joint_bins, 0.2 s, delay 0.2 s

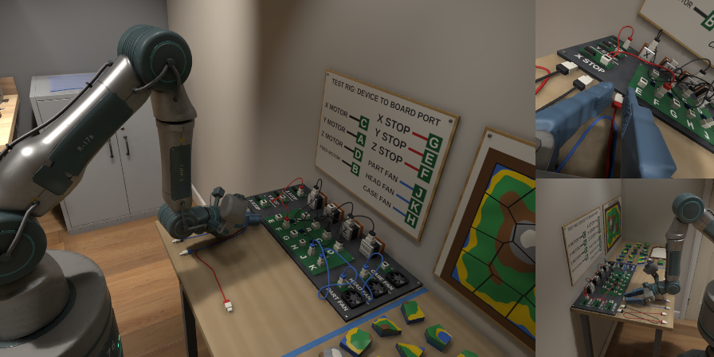R joints -39 46 138 6 -72 168, 485 334 22, 78 50 -37, 59 -78 19, 19. Torso joints 159. Base. Camera 431 -500 628, 9 87 -49, 100 -8 5

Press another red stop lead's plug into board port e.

128 128 128 128 128 128 0 128 128 128 128
